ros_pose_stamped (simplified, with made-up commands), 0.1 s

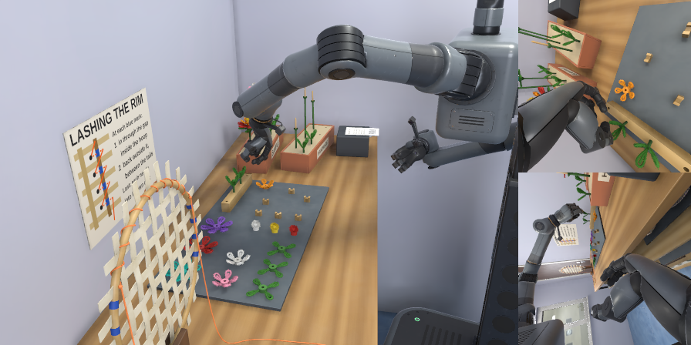R 217 -57 941, -34 83 44, 64 55 -53, 50, tips 17 13 124, 27 79 125, 6 80 125, -16 80 121. L 624 240 957, 49 37 -79, 1 90 43, 7, tips 17 -30 108, 25 -63 109, 6 -44 74, -13 -40 66. Base. Camera -25 1328 1491, 45 -79 -41, -88 -47 -5
right_pose: {position: {x: 0.2174, y: -0.0566, z: 0.9410}, orientation: {x: -0.417, y: -0.326, z: -0.228, w: 0.817}}
right_gripper: {position: 0.0500}
right_thumb: {thumb_x: 0.0172, thumb_y: 0.0134, thumb_z: 0.1238}
right_index: {index_x: 0.0265, index_y: 0.0795, index_z: 0.1248}
right_middle: {middle_x: 0.0056, middle_y: 0.0802, middle_z: 0.1247}
right_ring: {ring_x: -0.0156, ring_y: 0.0803, ring_z: 0.1212}
left_pose: {position: {x: 0.6237, y: 0.2397, z: 0.9575}, orientation: {x: 0.059, y: 0.944, z: 0.211, w: 0.245}}
left_gripper: {position: 0.0070}
left_thumb: {thumb_x: 0.0172, thumb_y: -0.0296, thumb_z: 0.1078}
left_index: {index_x: 0.0254, index_y: -0.0628, index_z: 0.1088}
left_middle: {middle_x: 0.0056, middle_y: -0.0436, middle_z: 0.0744}
left_ring: {ring_x: -0.0131, ring_y: -0.0404, ring_z: 0.0663}
base: {forward: 0.0000, left: 0.0000, turn_left: 0.000}

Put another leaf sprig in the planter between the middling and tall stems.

right_pose: {position: {x: 0.2174, y: -0.0568, z: 0.9410}, orientation: {x: -0.417, y: -0.326, z: -0.228, w: 0.817}}
right_gripper: {position: 0.0503}
right_thumb: {thumb_x: 0.0172, thumb_y: 0.0128, thumb_z: 0.1238}
right_index: {index_x: 0.0266, index_y: 0.0790, index_z: 0.1248}
right_middle: {middle_x: 0.0056, middle_y: 0.0807, middle_z: 0.1247}
right_ring: {ring_x: -0.0159, ring_y: 0.0798, ring_z: 0.1211}
left_pose: {position: {x: 0.6293, y: 0.2438, z: 0.9465}, orientation: {x: 0.064, y: 0.942, z: 0.215, w: 0.249}}
left_gripper: {position: 0.0073}
left_thumb: {thumb_x: 0.0172, thumb_y: -0.0294, thumb_z: 0.1078}
left_index: {index_x: 0.0255, index_y: -0.0628, index_z: 0.1088}
left_middle: {middle_x: 0.0056, middle_y: -0.0436, middle_z: 0.0745}
left_ring: {ring_x: -0.0132, ring_y: -0.0404, ring_z: 0.0664}
